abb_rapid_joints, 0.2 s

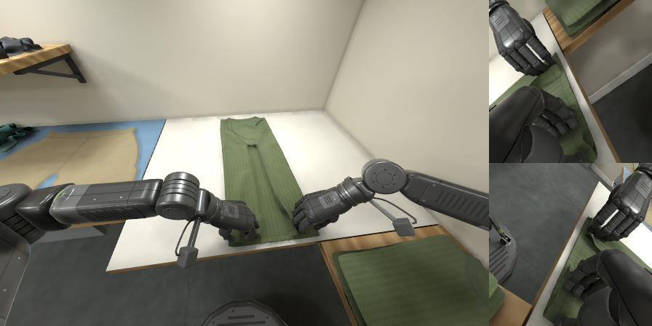R joints 88 73 -87 123 113 -60 -55, 351 -206 17, 1 2 -100, -10 99 2, 30, tips 15 25 124, 21 69 125, 4 69 126, -12 69 122, -27 71 109. L joints 85 38 -85 128 76 -56 5, 336 -3 18, 0 -2 -100, -9 100 -2, 30, tips 15 -25 124, 21 -69 125, 3 -70 125, -12 -69 121, -28 -72 109. Torso joints 186. Base. Head -3 35. Camera 159 -5 472, 71 -4 -70, -5 -100 1
T_ROB_R: MoveAbsJ [87.8,73.4,-86.8,123.5,113.3,-59.9,-54.9], vmax, fine, tool0;
T_ROB_R: g_MoveTo 29.7;
T_ROB_R: Set_thumb [15.1,24.8,124.2];
T_ROB_R: Set_index [21.2,69.5,125.3];
T_ROB_R: Set_middle [4.4,69.4,125.7];
T_ROB_R: Set_ring [-12.1,68.9,121.8];
T_ROB_R: Set_little [-27.2,71.4,109.5];
T_ROB_L: MoveAbsJ [85.2,38.0,-85.3,128.3,75.6,-55.6,5.3], vmax, fine, tool0;
T_ROB_L: g_MoveTo 29.5;
T_ROB_L: Set_thumb [15.1,-24.6,124.2];
T_ROB_L: Set_index [21.0,-68.7,125.5];
T_ROB_L: Set_middle [3.5,-69.6,125.3];
T_ROB_L: Set_ring [-12.0,-69.2,121.4];
T_ROB_L: Set_little [-27.7,-71.7,109.2];
Set_torso [186.4];
Set_base [0.0,0.0,0.0];
Set_head [-3.0,35.4];

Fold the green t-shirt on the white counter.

T_ROB_R: MoveAbsJ [87.8,73.0,-87.0,123.5,112.9,-59.8,-54.4], vmax, fine, tool0;
T_ROB_R: g_MoveTo 20.8;
T_ROB_R: Set_thumb [15.0,28.4,124.2];
T_ROB_R: Set_index [21.2,64.5,125.3];
T_ROB_R: Set_middle [4.4,63.4,125.7];
T_ROB_R: Set_ring [-12.1,64.4,121.8];
T_ROB_R: Set_little [-27.2,66.8,109.5];
T_ROB_L: MoveAbsJ [85.2,37.5,-85.4,128.1,75.4,-55.8,5.7], vmax, fine, tool0;
T_ROB_L: g_MoveTo 20.3;
T_ROB_L: Set_thumb [15.1,-29.3,124.3];
T_ROB_L: Set_index [21.0,-64.0,125.5];
T_ROB_L: Set_middle [4.4,-64.9,125.3];
T_ROB_L: Set_ring [-12.0,-65.6,121.4];
T_ROB_L: Set_little [-27.7,-67.3,109.2];
Set_base [0.2,-0.2,0.0];
Set_head [-2.9,35.5];
